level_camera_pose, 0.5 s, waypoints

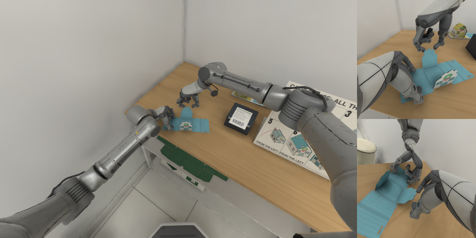R 50 613 570, 2 100 1, -100 2 7, 17, tips 16 27 122, 17 75 123, 7 47 80, -10 43 72. L -24 660 504, 54 84 -6, -9 -1 -100, 29, tips 15 -19 122, 16 -82 123, 7 -47 80, -11 -44 72. Base. Head -1 51. Camera 1467, 0 78 62, 100 0 0
R513653392502600501400502507017t500500500i500500500m500500500r500500500 L494665376554584494491499400029t500500500i500500500m500500500r500500500 B500500500 E500500

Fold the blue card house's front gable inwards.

R510655379502600500400502507017i500499500 L494669376554584493491498400039t499506503i497493502m500499500r499500499
